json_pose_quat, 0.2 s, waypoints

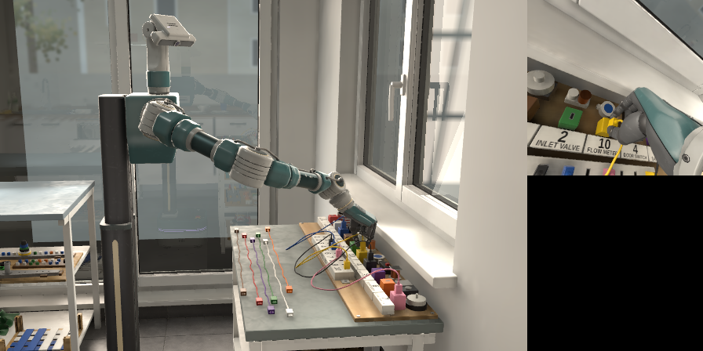R 693 -200 878, 5 8 -100, 97 -25 3, 4, tips 12 31 124, 16 57 126, 6 45 62, -10 43 56, -22 42 51. Base. Camera 187 -1806 1434, 11 97 -20, 99 -11 1
{"arm": {"position": [0.693, -0.200, 0.878], "rotation": [0.017, -0.789, -0.613, -0.043], "gripper": 0.004, "thumb": [0.012, 0.031, 0.124], "index": [0.016, 0.057, 0.126], "middle": [0.006, 0.045, 0.062], "ring": [-0.010, 0.043, 0.056], "little": [-0.022, 0.042, 0.051]}, "base": [0.000, 0.000, 0.000]}

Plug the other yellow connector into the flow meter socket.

{"arm": {"position": [0.692, -0.202, 0.872], "rotation": [0.016, -0.780, -0.624, -0.040], "gripper": 0.000, "thumb": [0.016, 0.052, 0.118], "index": [0.020, 0.037, 0.117], "middle": [0.006, 0.045, 0.063]}}
